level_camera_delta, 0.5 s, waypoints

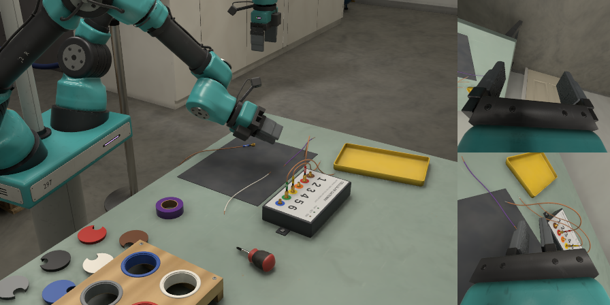R 101 590 1204, 89 45 -10, 29 -70 -66, 22. L 100 482 1624, 0 100 0, 43 0 90, 94. Camera 684, -1 47 88, 100 2 0

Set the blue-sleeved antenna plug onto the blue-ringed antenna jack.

R474498552457428522500
